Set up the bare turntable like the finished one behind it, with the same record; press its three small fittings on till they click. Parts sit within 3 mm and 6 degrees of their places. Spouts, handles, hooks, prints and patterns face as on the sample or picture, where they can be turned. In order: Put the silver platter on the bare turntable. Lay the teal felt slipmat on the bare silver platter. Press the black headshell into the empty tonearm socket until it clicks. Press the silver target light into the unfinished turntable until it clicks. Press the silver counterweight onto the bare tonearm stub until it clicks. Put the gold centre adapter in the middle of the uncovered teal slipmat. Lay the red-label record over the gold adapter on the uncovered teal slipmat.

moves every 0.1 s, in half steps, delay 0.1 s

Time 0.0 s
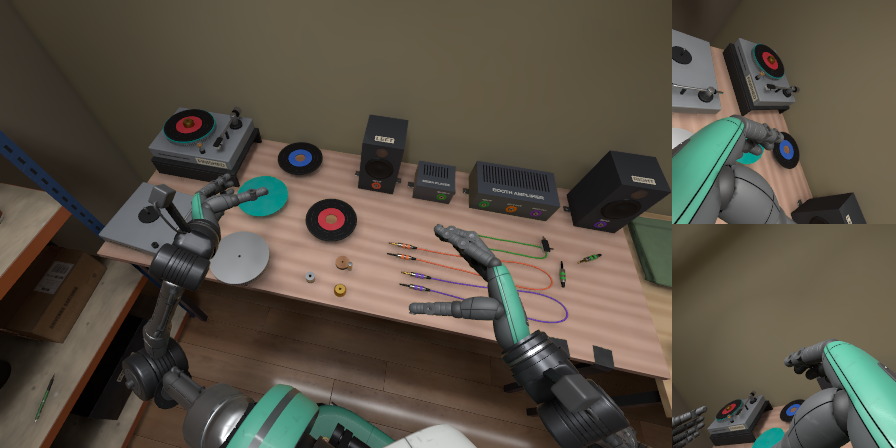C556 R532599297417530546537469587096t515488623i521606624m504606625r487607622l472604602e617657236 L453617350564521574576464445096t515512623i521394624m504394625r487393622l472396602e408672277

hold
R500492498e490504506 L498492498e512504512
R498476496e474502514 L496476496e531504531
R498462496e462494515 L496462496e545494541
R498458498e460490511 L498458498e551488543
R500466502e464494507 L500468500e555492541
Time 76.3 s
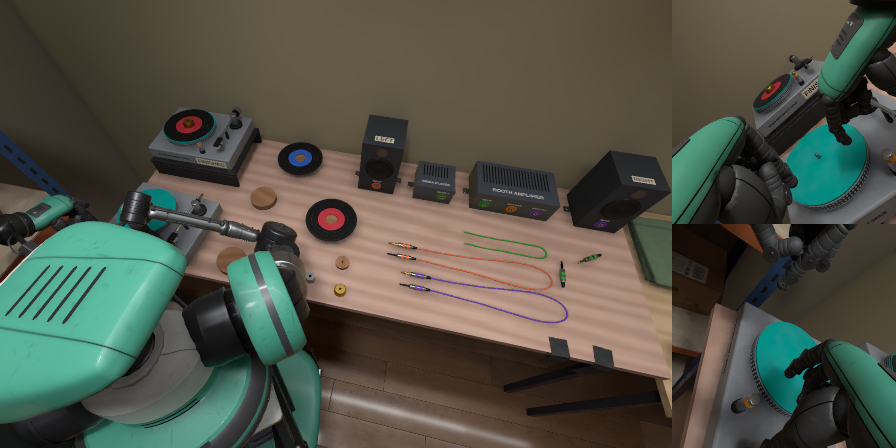C556 R368688370505599510420498560057t515495624i515590626m506544575r490540566l479539560e459681355 L336674369514594532462535414000t521456580i518452625m506456575r490460566l478461560e301649252

R586488521543496469500i500490500
R592494522547496465500t500503498i500494500
R592500522545496465500t500508500i500496500
R582504521539496469500t500511500i500497500
R568506519534498473500t500502500 L498500500
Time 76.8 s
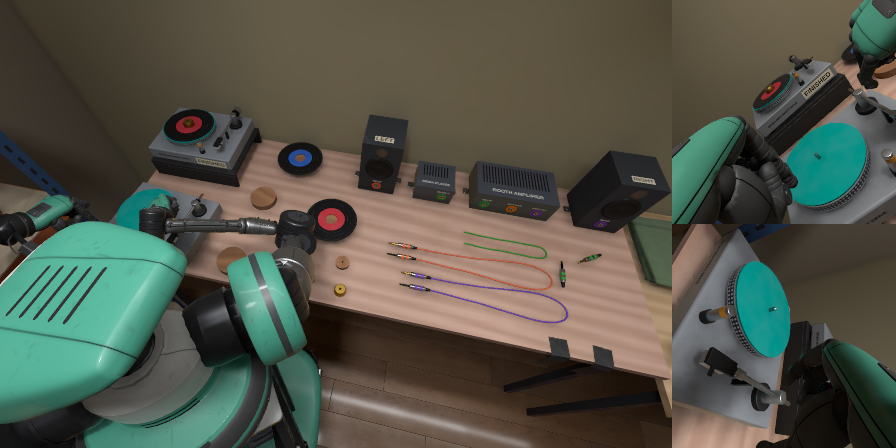C556 R392685377529583547417498556039t515508625i515581625m506544575r490540566l479539560e472675361 L336674369514594532462535414000t521456580i518452625m506456575r490460566l478461560e301649252

R548504513524498482500t501506500i501490499m500500498r500500499l500500499
R530502507516500488500t500502500i500499500m500500499r499500500l500501500
R514500504t500504500m500499500r500500501l500501500
Rt500501500i500501500m500500501r500500501l500500501
R500500500t500502500i500501500
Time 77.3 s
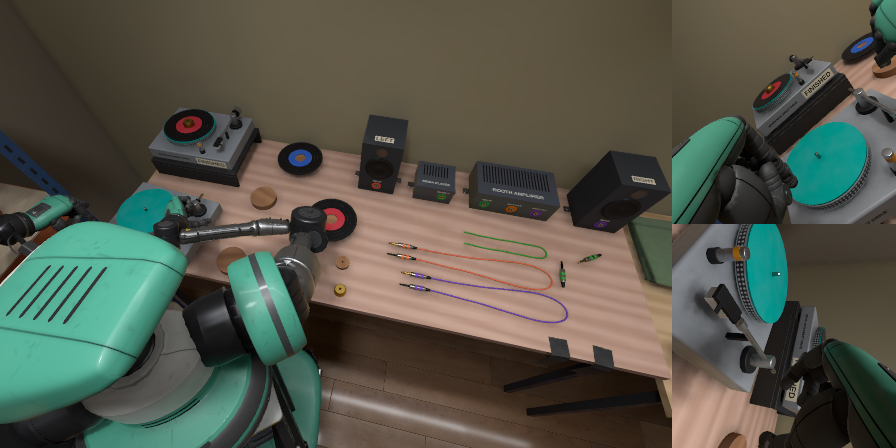C556 R401685380538571559416499555031t515514625i515577625m506543574r490540566l479540559e481673362 L336674369514594532462535414000t521456580i518452625m506456575r490460566l478461560e301649252

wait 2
B495497495
B486491485
B474485473
L512492494500500502500 B465480464
B457476457
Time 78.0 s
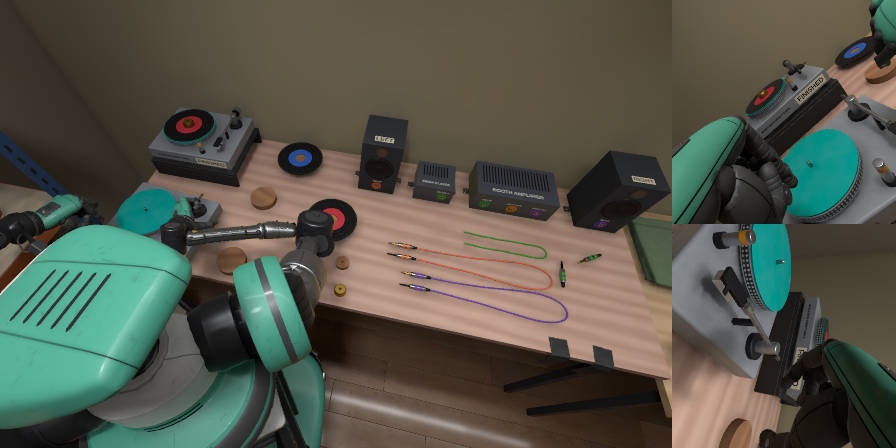C556 R409686379541571557419501558030t515516625i515577625m506544574r490540566l478539560e489673357 L343675370516594531459535416000t521456580i518452625m506456575r490460566l478461560e305649254

B452473452
B449472448
B450472448
B452473450
B457476456
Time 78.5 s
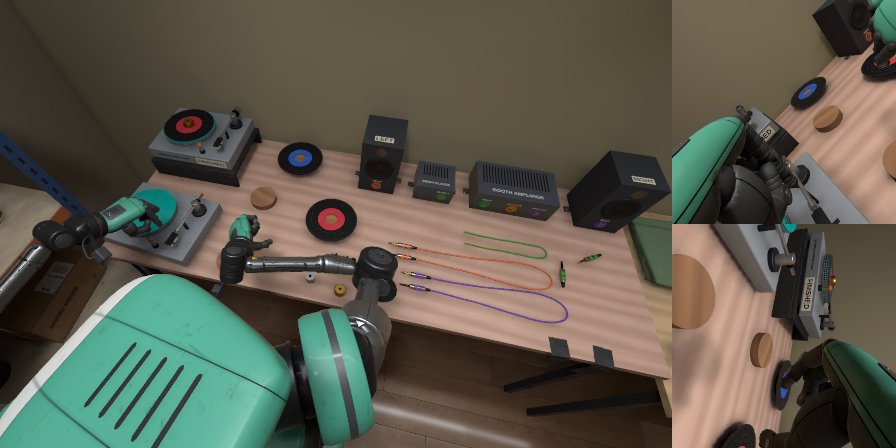C556 R452686362550571550430500571030t515516625i515577625m506544574r490540566l478539560e526673327 L386674365520594528445534424000t521456580i518452625m506456575r490460566l478461560e327649258

B464480463
B474484472
R492502504500500498500 B484490483
R494502506
hold
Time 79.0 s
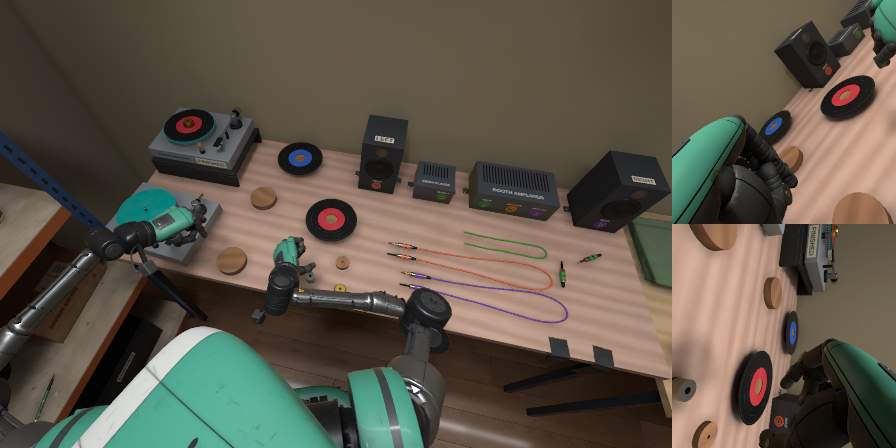C556 R480685346555571544439499579030t515516625i515577625m506544574r490540566l478539560e549673304 L414673357523594525436534431000t521456580i518452625m506456575r490460566l478461560e343649259

hold
hold
hold
R504508498
R500524500
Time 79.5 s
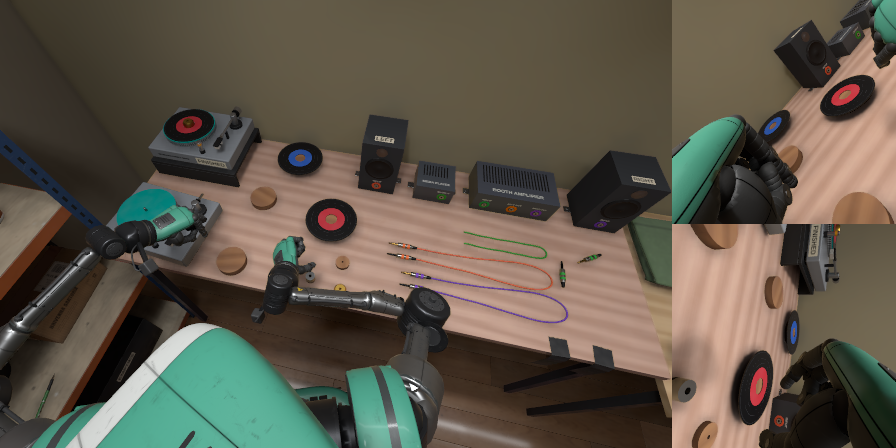C556 R479686347556571543439500579030t515516625i515577625m506544574r490540566l478539560e548673304 L414674358523594525436534431000t521456580i518452625m506456575r490460566l478461560e342649259

R498546504
R498562504
R500574502
R502572500
R502556498
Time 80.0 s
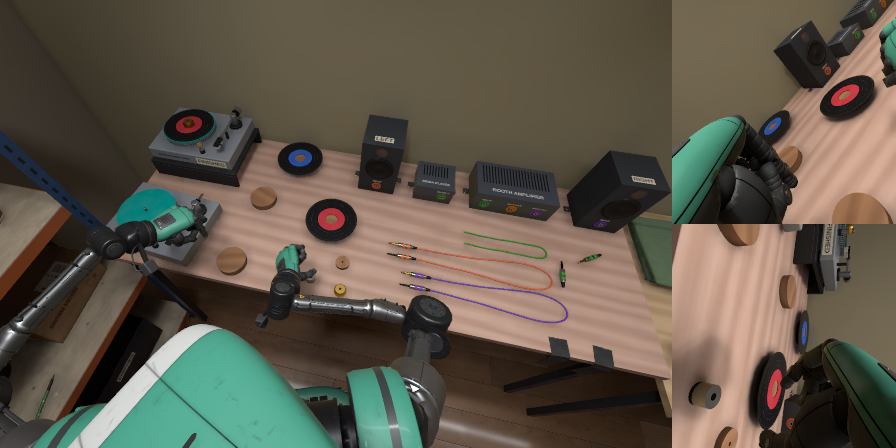C556 R479698348556571543439500579030t515516625i515577625m506544574r490540566l478539560e550677300 L414674358523594525436534431000t521456580i518452625m506456575r490460566l478461560e343649259

R502536498
R500518500
hold
hold
hold
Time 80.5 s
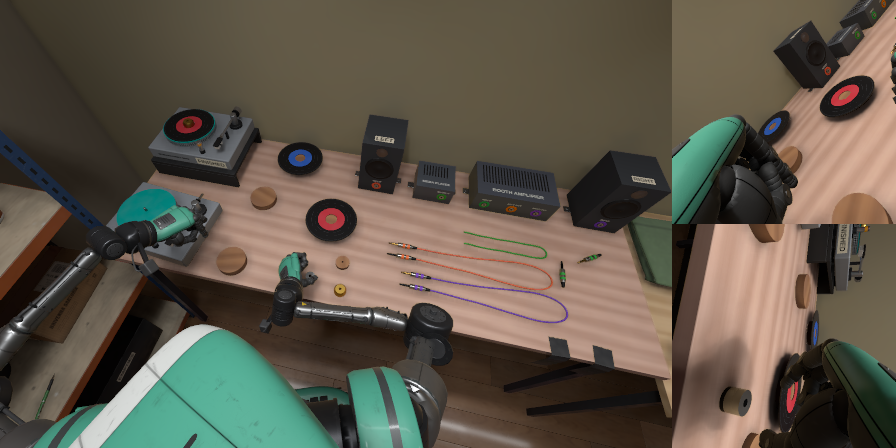C556 R480707347556571543439500579030t515516625i515577625m506544574r490540566l478539560e551679297 L414674358523594525436534431000t521456580i518452625m506456575r490460566l478461560e343649259

hold
hold
R500498500
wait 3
R500508500
R502520500
R502532498
R502538498e506504494
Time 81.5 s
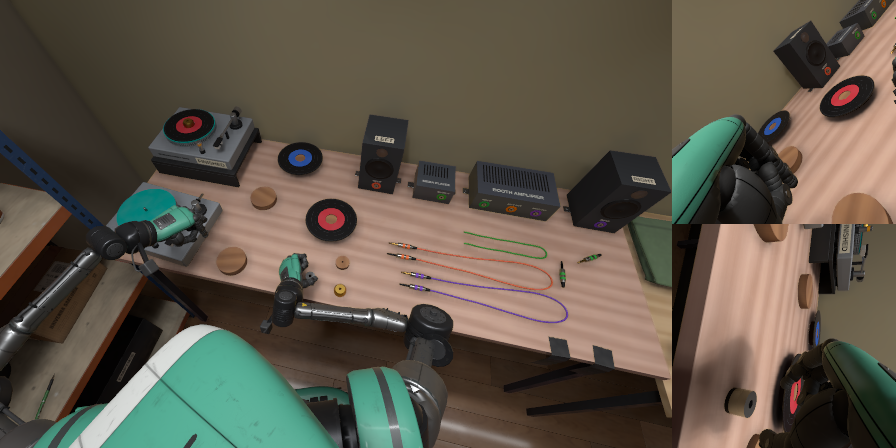C556 R480709347556571543439500579030t515516625i515577625m506544574r490540566l478539560e551680297 L414674358523594525436534431000t521456580i518452625m506456575r490460566l478461560e343649259

R502540498
R502538500
R500530500
R500520500
R500508500
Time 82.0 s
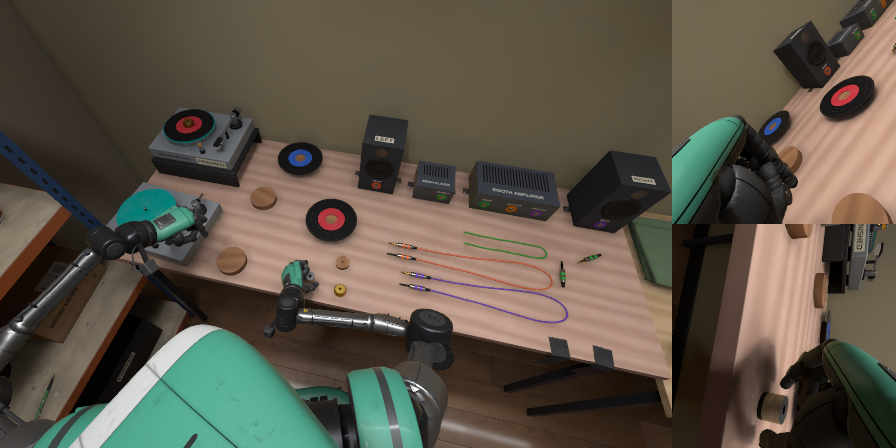C556 R480718347556571543439500579030t515516625i515577625m506544574r490540566l478539560e552681295 L414674358523594525436534431000t521456580i518452625m506456575r490460566l478461560e343649259

hold
R500500500
hold
Rt500503500i500498500
R500500498t500505500i500495500
Rt500505500
R502500498498498500500t500505500i500495500
R502500500t500505500i500495500
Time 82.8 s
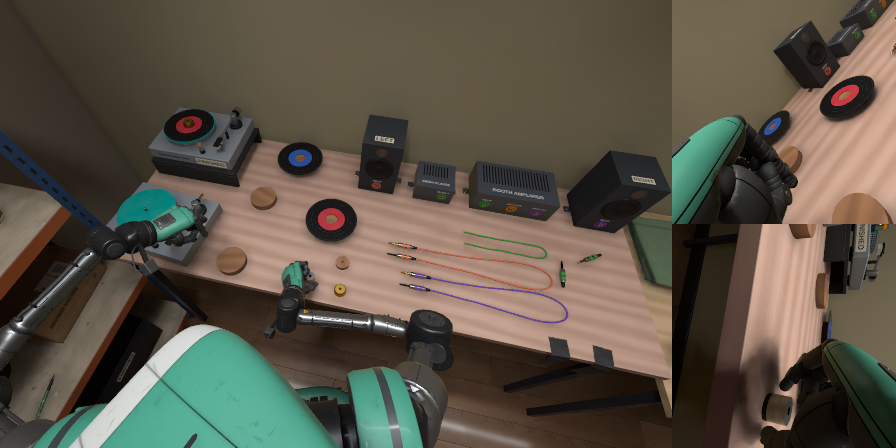C556 R480719347556571543439500579024t515520625i515573625m506544574r490540566l478539560e552682295 L414674358523594525436534431000t521456580i518452625m506456575r490460566l478461560e343649259

Rt500505500
Rt500505500i500495500
Rt500505500i500495500
Rt500505500i500495500
Rt500504499i500497499
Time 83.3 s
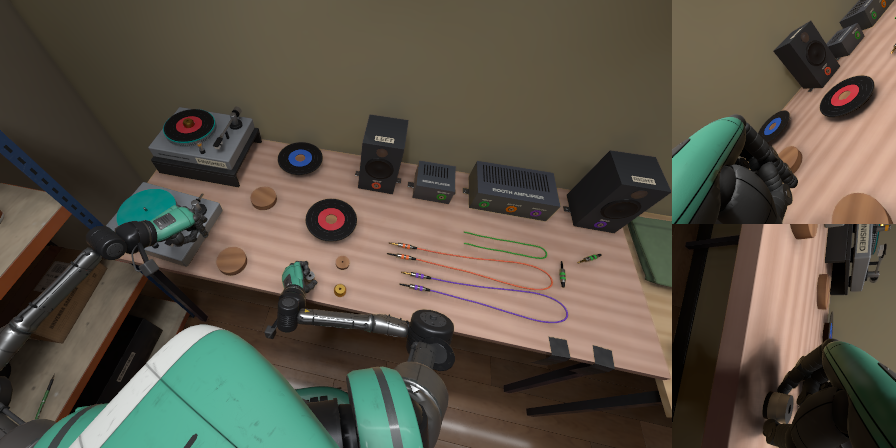C556 R480720347556571543438501579014t515526625i516567626m506544574r490540566l478539560e552681295 L414674358523594525436534431000t521456580i518452625m506456575r490460566l478461560e343649259

Rt501511497i501489497m500500498r500500498l500500498
Rt501519494i502482494m500500497r500500497l501500497
Rt502521493i503479493m500500497
Rt501521493i503478493m500500497r500500497l501501497
Rt501514496i503485496m500500497r500500497
R498498500500500502500t500508498i502490498m500500497l501500498
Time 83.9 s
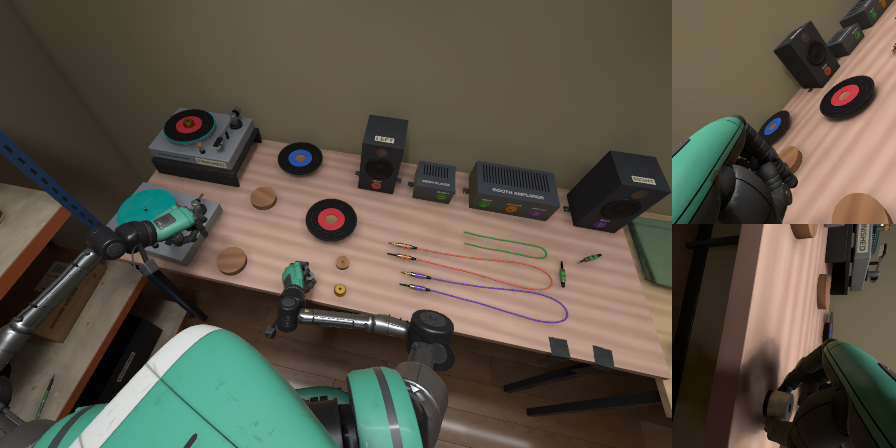C556 R480720347556571543438501579011t516529624i515565625m506544571r490540563l479539557e552681295 L414674358523594525436534431000t521456580i518452625m506456575r490460566l478461560e343649259

R496490504498500506500m500500497r500500497l500500498 L506496498
R492478508496498512500t500509498i501490497m500500497l500500498 L514494494502498498500
R484462516492498524500m500500497r500501497l500500498 L528494490504494498500
R476452522487496536500m500500497r500501497l500501498 L540496485506492498500
R469446531479496546500t500513497i501489497m500500497l500501498 L552500481508492496500
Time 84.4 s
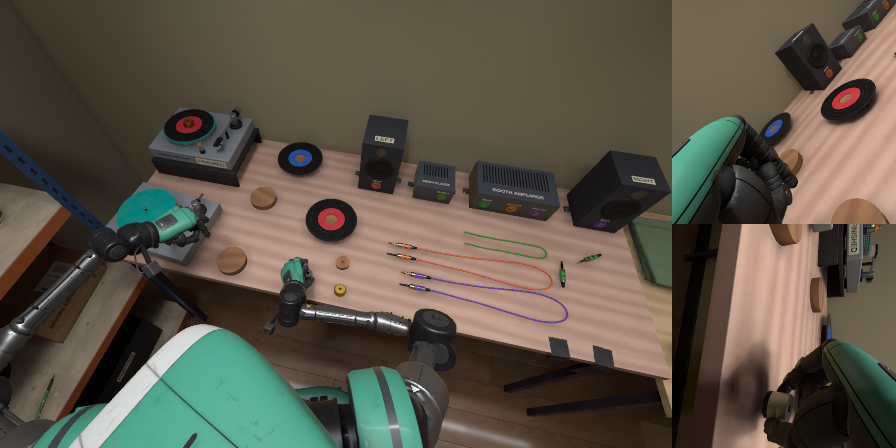C556 R478716349548577542438497578012t515528624i516565625m506544566r490540559l479540554e554680295 L416673357524593527438536430000t521456580i518452625m506456575r490460566l478461560e342649259

R463442537473494552500t501515496i502487496m500501498e514478510 L560506477508490496500
R461444541469496557500t501517495i502485495m500501498r499501499l500501499e510480510 L566512475510490494500
R461446543467496557500t502519494i503482494 L566516475510490494500
R461450543465496555500t502521494i503481494 L566518475510490494500
R459454543461496553500t502522493i503480493r500501499 L566520477508490494500
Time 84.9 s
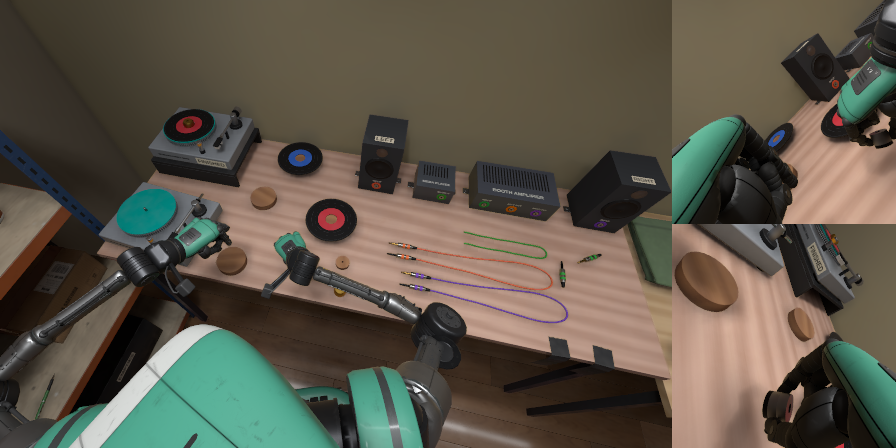C556 R467703357507598521439487578012t515528624i516565625m506545563r490542557l478541551e556676297 L432675351525590536445543428000t521456580i518452625m506456575r490460566l478461560e344652260

R459458543459496551500 L564522477508490494500
R459460543457496549500t502521493r500501499 L562522477510490494500
R461462543455496545500 L562520477510490494500
R461466539453494543500 L560520479510490494500
R465472535457494537500 L552518481508492494500
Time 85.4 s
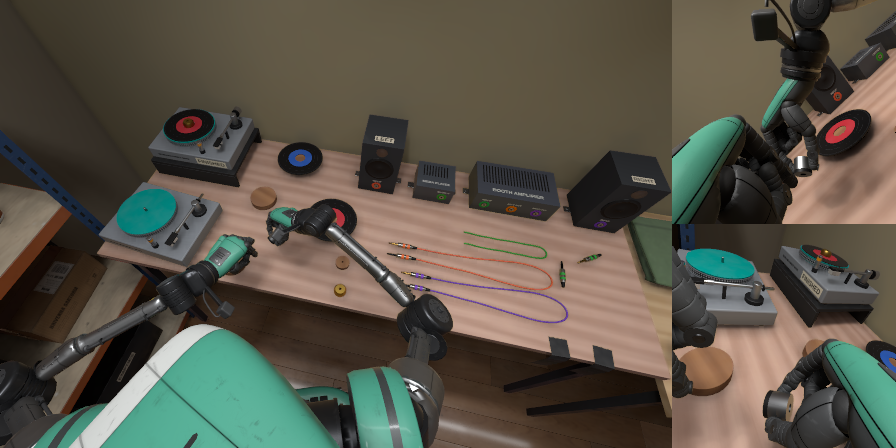C556 R455692367463592484442491581011t515529624i516565625m506545562r490543556l478542551e548675302 L448680346526586545455552427000t521456580i518452625m506456575r490460566l478461560e350665264

R470478528463496531500 L544516483506494494500
R478482518472498520500 L530510487504494496500e522526508
R486488510482498514500 L520506492504496498500
R494494504 L510502496
hold
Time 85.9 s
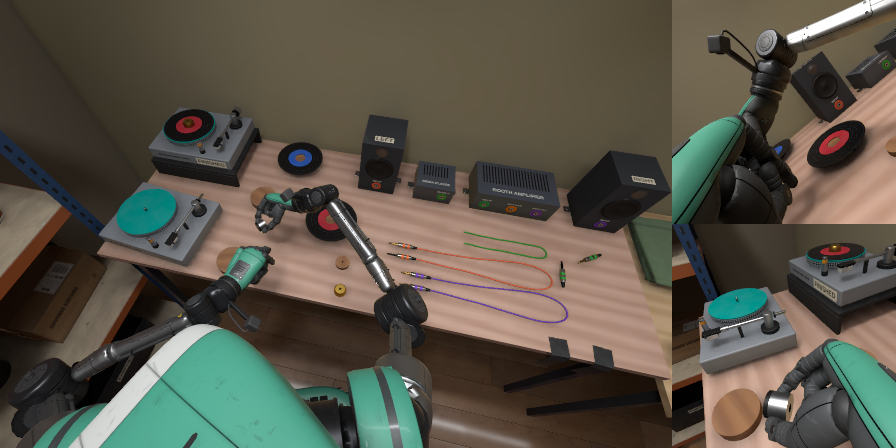C556 R447686373444572458440500580011t515529624i516565625m506545562r490543556l478542551e536674308 L458683342527582550462557428000t521456580i518452625m506456575r490460566l478461560e357675267

hold
hold
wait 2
L498500500
R500498500
hold
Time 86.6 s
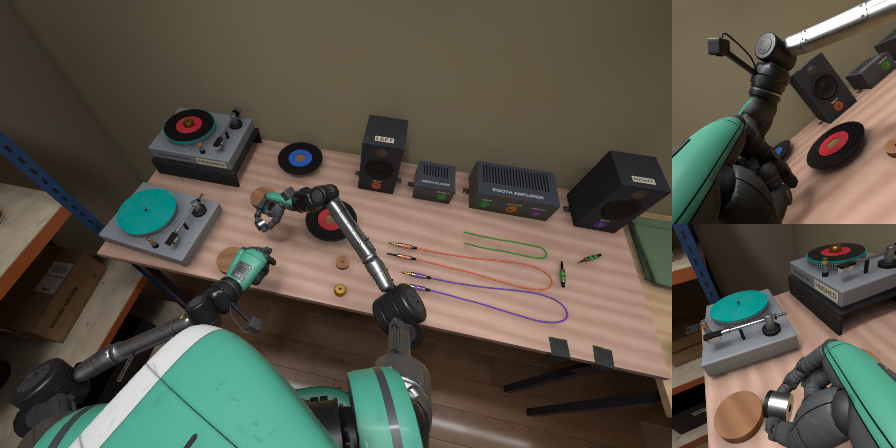C556 R447686373444571458440500580011t515529624i516565625m506545562r490543556l478542551e535674308 L458684342527582551462557428000t521456580i518452625m506456575r490460566l478461560e358675267

hold
Rt504521493
B501501501
B504503504
B510506511
B517511520
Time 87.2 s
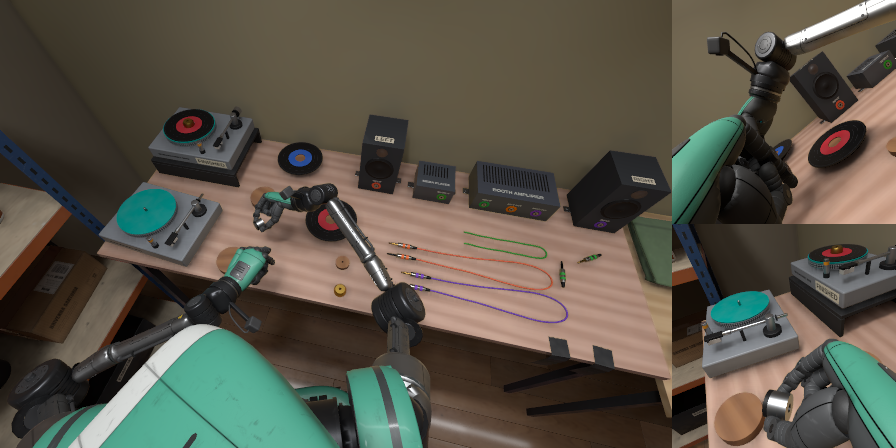C556 R446685374444571457439500580011t516529624i516565625m506545562r490543556l478542551e534674309 L457683343527582551462557428000t521456580i518452625m506456575r490460566l478461560e357675267

B524516528
B529520535
B533523540
B536525544
Rt501520493 B538526546
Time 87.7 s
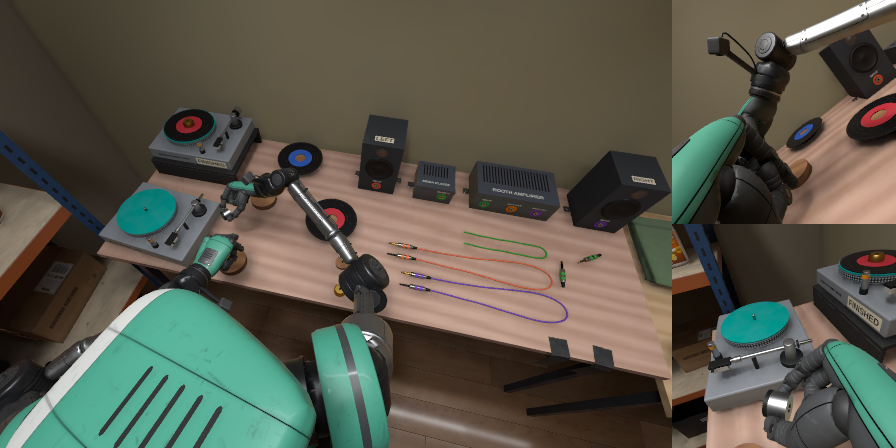C556 R418686383449571451431500572011t516529624i516565625m506545562r490543556l478542551e516674326 L432684353521582554471557423000t521456580i518452625m506456575r490460566l478461560e344675266

B538527547
B537526545
B535524542
B531521538
B526518532
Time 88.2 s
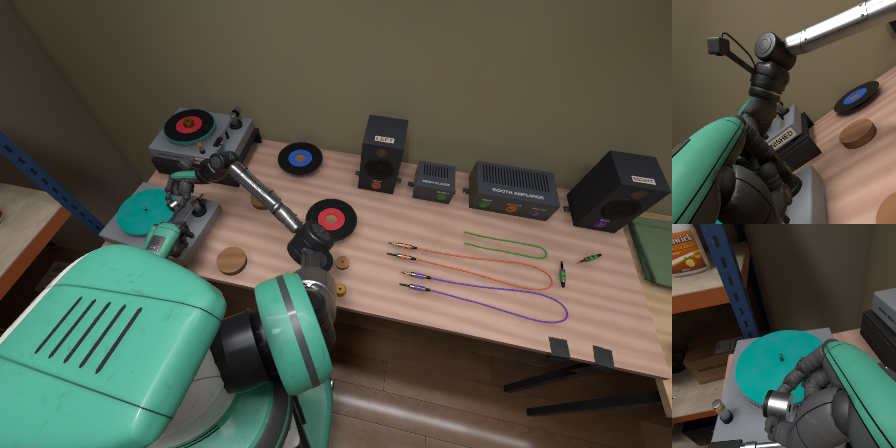C556 R377686390458571443420500560011t515529624i516565625m506545562r490543556l478542551e484674350 L396684363512582556483557420000t521456580i518452625m506456575r490460566l478461560e324675263

B520514524
B514509516
B507504508
hold
hold
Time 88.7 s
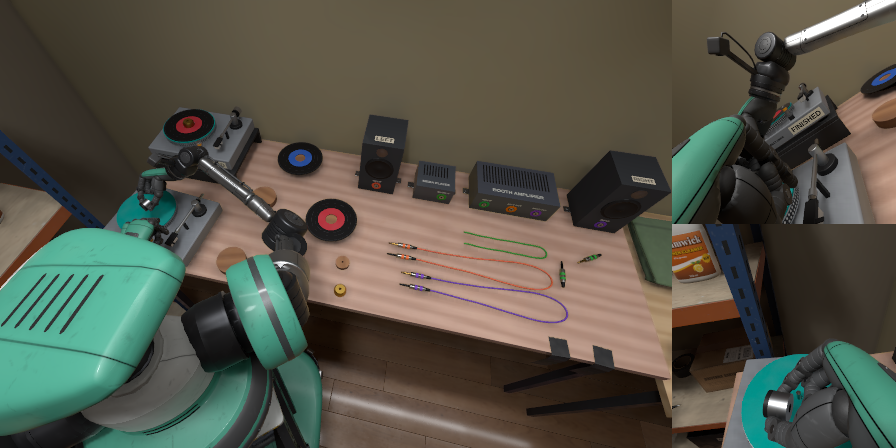C556 R361686391462571441416500554011t515529624i516565625m506545562r490543556l478542551e466674360 L382684366508582557489557419000t521456580i518452625m506456575r490460566l478461560e314675260

hold
hold
hold
R500510500 L500498500
R502520500 L502498498
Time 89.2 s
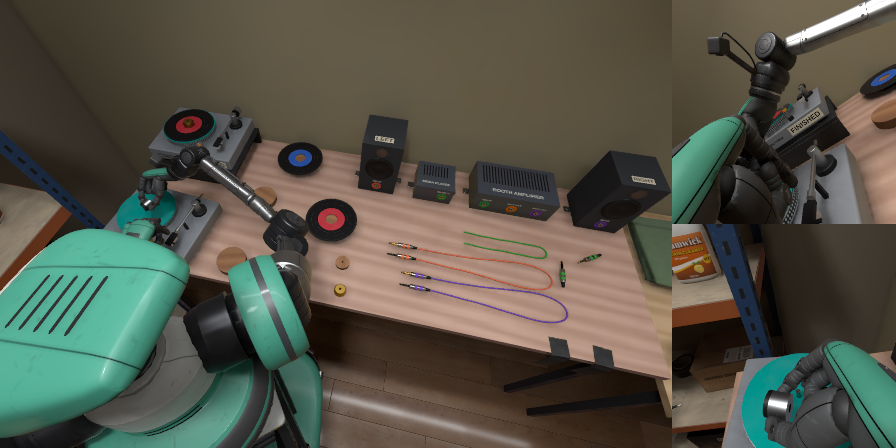C556 R361686391462571441416500555011t515529624i516565625m506545562r490543556l478542551e467674359 L382684365508582557489557419000t521456580i518452625m506456575r490460566l478461560e314675260

R504536498 L502514490500502500500
R502548498500502500500 L502538480
R500550498 L501562470
R498538500 L501576466
R500526500 L502566472
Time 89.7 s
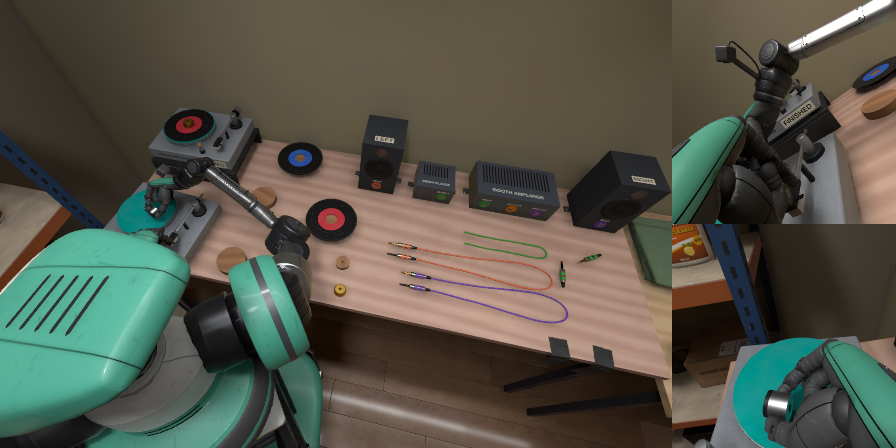C556 R362696391461571441417500555011t515529624i516565625m506545562r490543556l478542551e467678357 L383693361509582557488557419000t521456580i518452625m506456575r490460566l478461560e314677255

R500518500 L502546480
R500510500 L500524490
R500506500
hold
hold
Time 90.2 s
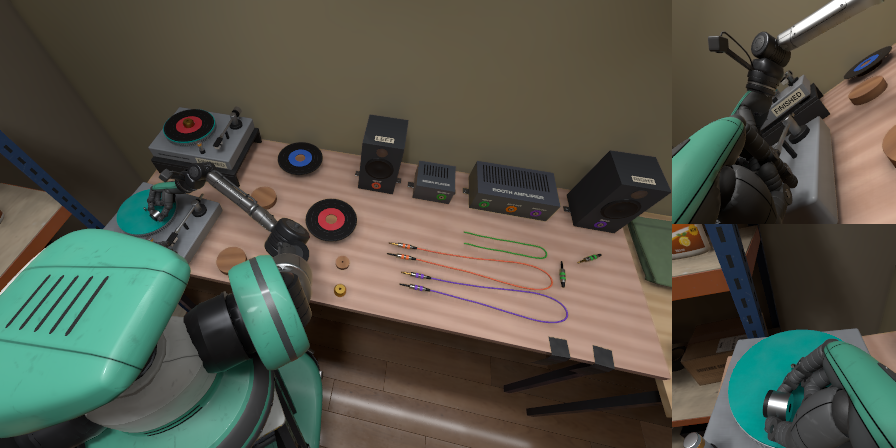C556 R362700391461571441417500555011t515529624i516565625m506545562r490543556l478542551e467679356 L383701358509582557488557419000t521456580i518452625m506456575r490460566l478461560e316680248

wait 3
R504500500 L502498500
L504498500
hold
hold
R500498498
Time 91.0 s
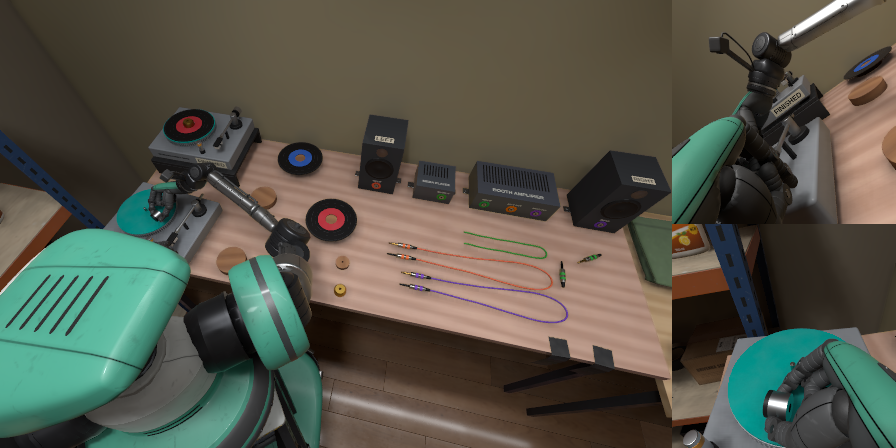C556 R362700391461571441417500555011t515529624i516565625m506545562r490543556l478542551e467679356 L383701358509582557488557419000t521456580i518452625m506456575r490460566l478461560e316681248

Rt502515496i502484495
R500500500t501505499i501495499
R500502500t500499500i500501500
Rt500499500
Rt500499500i500502500
R500498500504500498500t500498500i500502500
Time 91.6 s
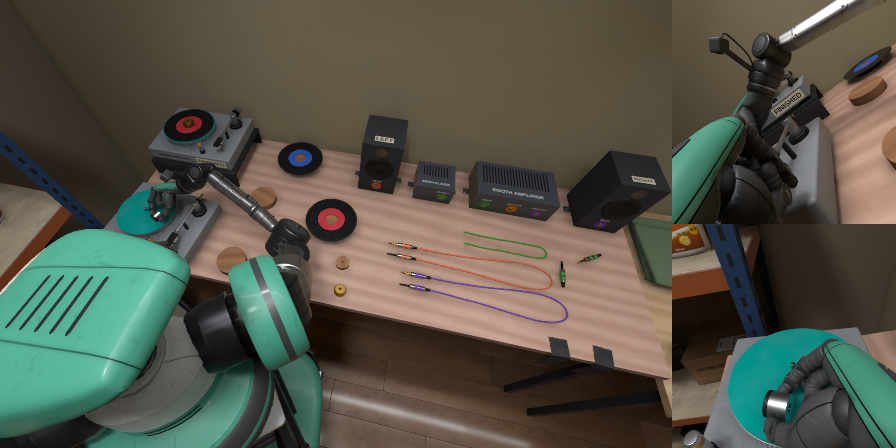C556 R362700391461571441417500555014t516527624i515567625m506545562r490543556l478542551e467679356 L383701358509582557488557419000t521456580i518452625m506456575r490460566l478461560e316681248

R500496498512500492500t500496500i500504500
R498492496528500482500
R496492492542500473500t500497500i500502500m500499504r500498502l500499502
R494492492546500471500m500499505r500498503l500499503
R496496492540502473500m500499505r500498503l500499504
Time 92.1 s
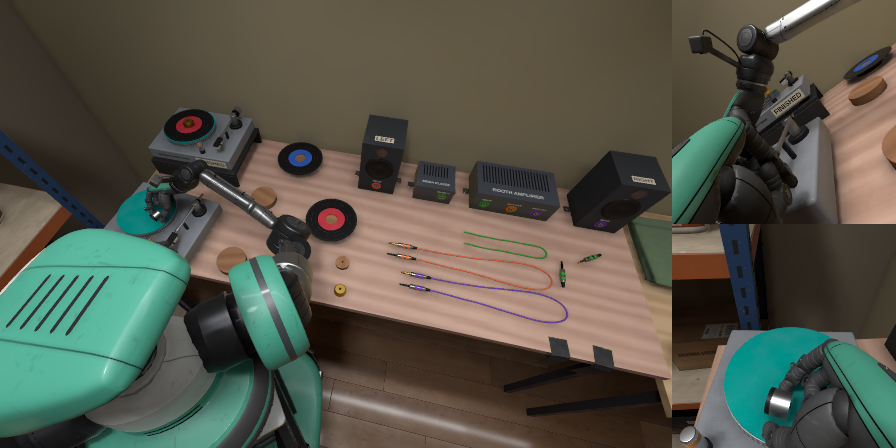C556 R362700391470584455417500555020t515523624i515571625m506545563r490542556l478541551e468677358 L383701358509582557488557419000t521456580i518452625m506456575r490460566l478461560e316680248

R498496496524500484500m500500503l501499502
Rm500500504r500500502l501499503
R500500500502500500500m500500503r500500502
R500500500
Rt500499500m500500502r500500502l500500502
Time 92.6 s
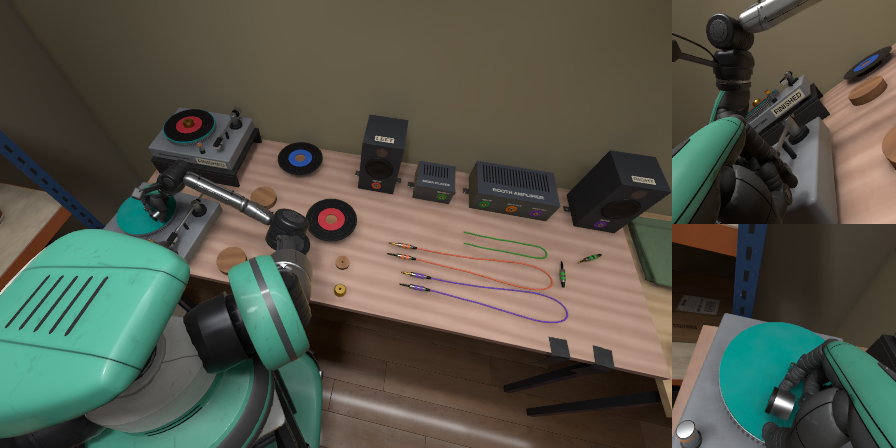C556 R362700390481594472417500556020t515523624i515571625m506544570r490540561l478540556e468673360 L383701358509582557488557419000t521456580i518452625m506456575r490460566l478461560e316681248

Rt500502500i500498500m500500504r500500505l500499503
R498498500t500505500i500496500
R498496502
Rt500504500i500495500
Rt500504500i500495500
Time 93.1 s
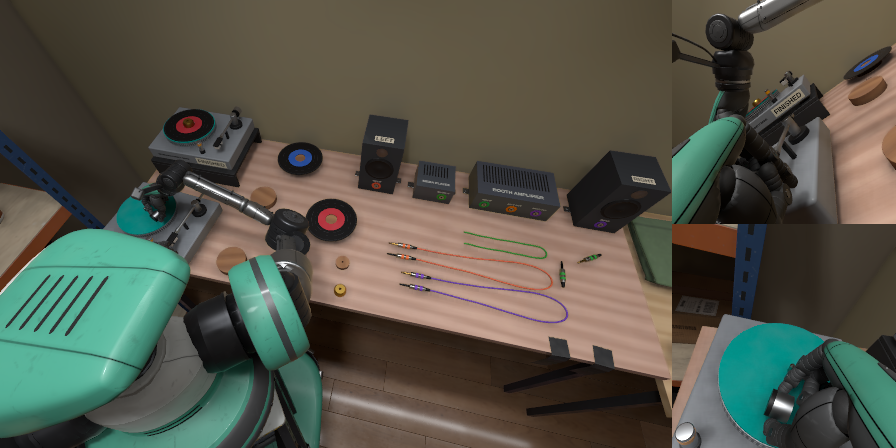C556 R361700391481594472417500556014t515527624i516568625m506544574r490540566l478539559e467673360 L383701358509582557488557419000t521456580i518452625m506456575r490460566l478461560e316681248

R500500500i500495500
Rt499500500i500499500
Rt500508498i501491498m500500498r500500499l501501499
Rt501516495i502484495m500500497r500500497l501501497
Rt502521493i503479492m500500497
Rm500500497r500500497
R500498500t502521493i503479492m500500497r500500497l501500498
R504488502500498502500i503480493m500500497l501501498
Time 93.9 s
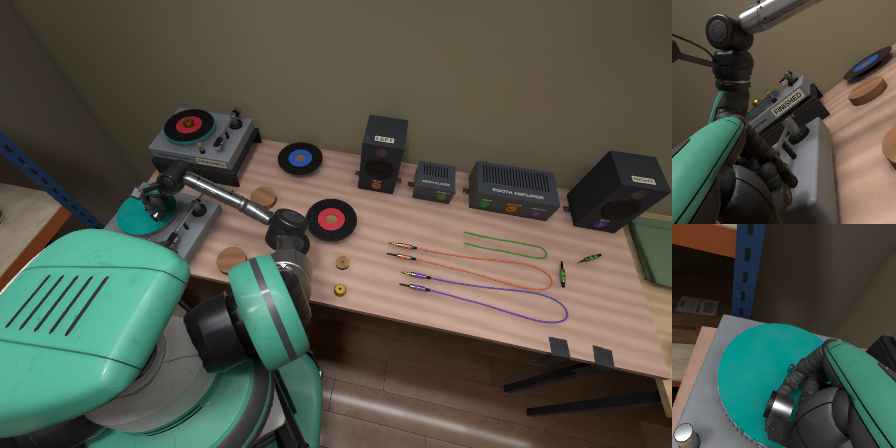C556 R361700391481594472417500556010t515529624i515564625m506544571r490540563l479540557e467673360 L383701358509582557488557419000t521456580i518452625m506456575r490460566l478461560e316681248

R510478508500496502500m500500497r500500497l500500498 L500498500500502500500
R524462520500494504500m500500497r500500497l500500498
R539452531502492508500
R559446547504488512500m500500497r500501497l500501498
R573448557506484514500 L500498500
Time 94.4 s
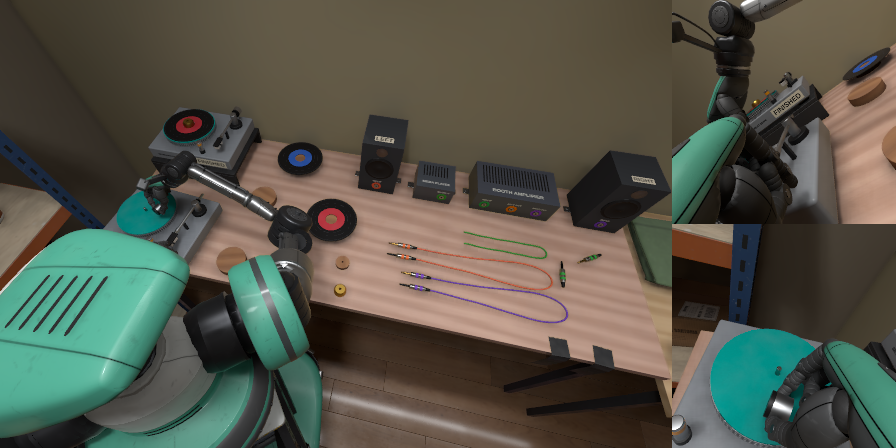C556 R366693394479594472415497552010t515529624i515564625m507544567r490540559l479540554e470671361 L383701358509582557487557419000t521456580i518452625m506456575r490460566l478461560e316680248

R583464567508482516500
R585486569508480518500m500501498r500501499l500501499
R579516565506482516500
R569538557506484514500 L498500500
R553556543506488510500r499501499e516510492
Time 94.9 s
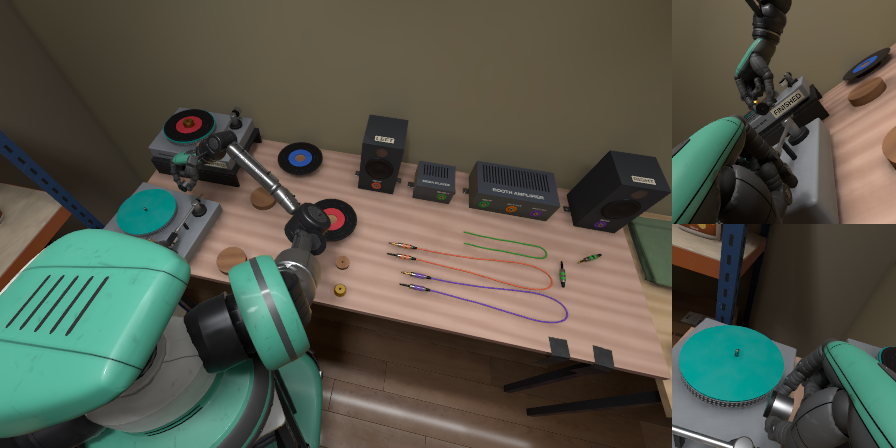C556 R386686411470592474409481538011t515529624i515564625m507545563r490542557l478541552e481670362 L383701358509582557487557419000t521456580i518452625m506456575r490460566l478461560e316680248

R539558531504492508500e510510492
R520548518502494504500 L500500498
R510534508
R502516502
L500500500
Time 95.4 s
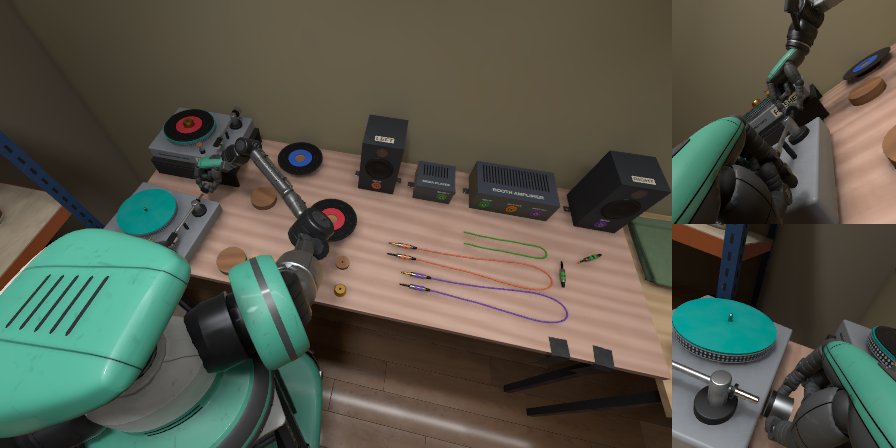C556 R395699418466591474408475531011t515529624i515564625m507545563r490542556l478542551e483673360 L383701358509582557488557419000t521456580i518452625m506456575r490460566l478461560e316680248

R500498498502500500500
hold
hold
R498496496496498502500 L502500500500500502500
R496496492494498502500 L502502500
